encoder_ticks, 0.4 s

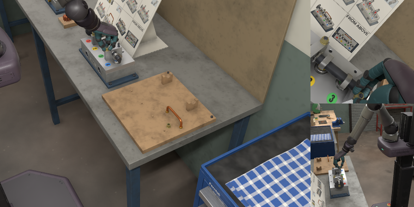R joints -40 49 -40 123 -40 -29 61, 501 55 116, 0 0 -100, 100 7 0, 4, tips 15 36 124, 25 53 125, 6 57 125, -10 42 56, -22 42 51. Torso joints 853. Base. Camera -13 -1066 971, 41 60 -69, 84 -53 3
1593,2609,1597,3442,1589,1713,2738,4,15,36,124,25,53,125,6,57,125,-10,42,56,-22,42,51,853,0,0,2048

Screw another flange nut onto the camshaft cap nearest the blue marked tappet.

1403,2689,1536,3303,2023,2288,3064,0,17,53,119,22,47,122,6,50,122,-10,43,56,-21,42,51,853,0,0,2048
